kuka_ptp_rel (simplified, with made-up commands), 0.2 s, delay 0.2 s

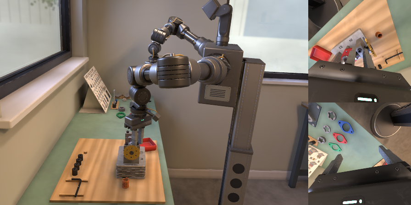R joints 120 32 -113 124 -71 17 -67, 446 -218 1146, 0 0 -100, -92 39 0, 110. L joints 116 73 -126 130 -76 -2 114, 352 445 1033, 0 0 -100, 52 85 0, 22. Torso joints 849. Base. Camera 88 1431 1533, 19 -93 -30, -97 -22 6

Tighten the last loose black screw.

R: PTP_REL {A1 0.17, A2 0.09, A3 0.05, A4 0.05, A5 -0.06, A6 0.18, A7 -0.03}
L: PTP_REL {A1 1.53, A2 -0.24, A3 -1.73, A4 0.40, A5 0.51, A6 -0.22, A7 -22.30}
L: GRIP(0.0)
SET_torso({t1 -1.3})
